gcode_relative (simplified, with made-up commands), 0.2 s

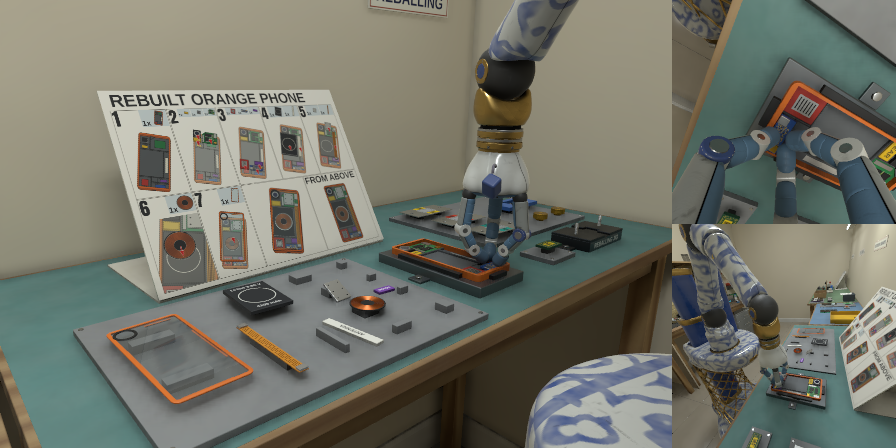R 477 -76 32, 0 0 -100, 97 24 0, 5, tips 0 -13 147, 8 6 144, -6 6 145. Camera -64 429 265, 87 -42 -26, -43 -90 0

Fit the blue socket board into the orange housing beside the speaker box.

G91 G1 X0.0 Y0.0 Z0.0 A0.0 B0.0 C0.0 S19.1
M100 (thumb) 0.0 -8.1 1.8
M100 (index) 7.2 4.5 2.0
M100 (middle) -8.8 5.1 2.3
